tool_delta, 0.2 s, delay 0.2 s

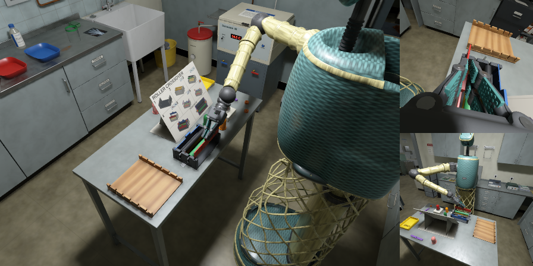R 34 961 973, -45 58 -67, -83 0 56, 7. Base. Camera 1105, 0 70 72, 100 0 0

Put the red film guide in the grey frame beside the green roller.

R485500510500500500493 B500500500
